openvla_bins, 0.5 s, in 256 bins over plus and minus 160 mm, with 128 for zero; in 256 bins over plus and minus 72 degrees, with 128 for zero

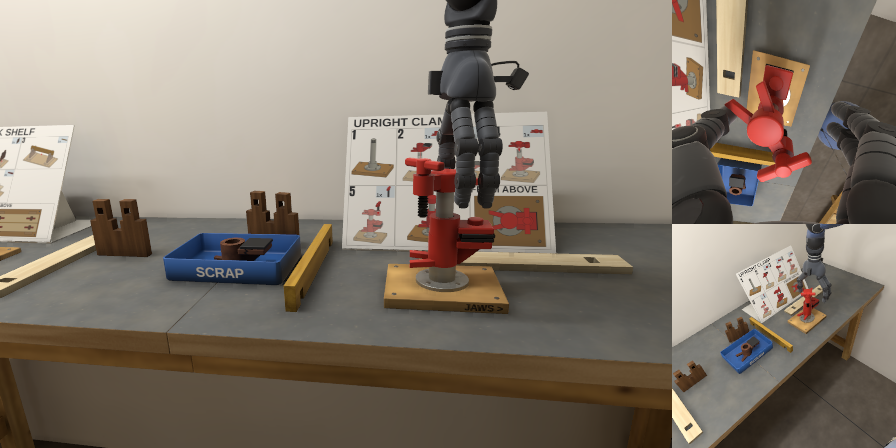R 179 -63 623, 1 96 28, 1 28 -96, 125, tips 0 -75 177, 15 73 179, -15 73 178. Base. Camera 311, -3 -96 -29

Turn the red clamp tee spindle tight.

162 145 65 128 95 118 210 128 128 128 128 128 128 128 128 128 128 128 128
